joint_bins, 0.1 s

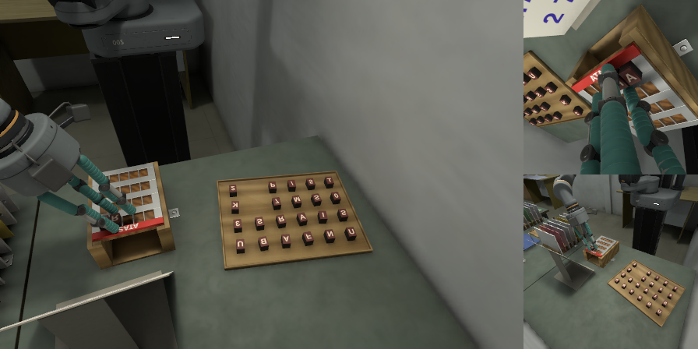R joints 27 -11 48 90 12 61 -52, 603 -73 106, 1 39 -92, -2 -92 -39, 31. Torso joints 764. Camera 1000 28 562, -65 27 -71, 34 94 5

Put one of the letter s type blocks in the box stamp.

128 128 127 128 127 130 128 83 128
